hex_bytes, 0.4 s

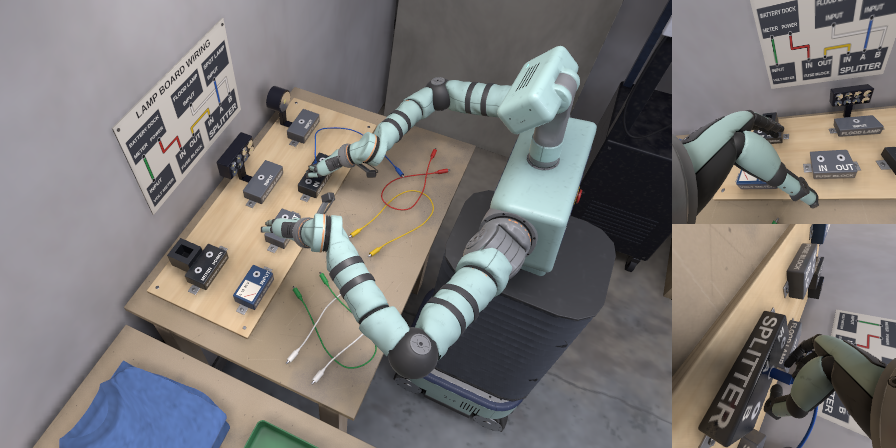R -60 1181 1034, -44 64 63, -82 1 -58, 17, tips 14 19 91, 14 61 92, 6 36 58. L -113 1040 726, 2 82 57, 100 0 -4, 81, tips 13 10 103, 18 -89 104, 3 -89 105. Base. Camera 2120, 0 82 58, 100 0 0

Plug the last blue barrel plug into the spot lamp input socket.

79F7195457FA981824B457EA7A68047EE85D8008007FB81D800800800800800800000800800800800800800800800800800800800
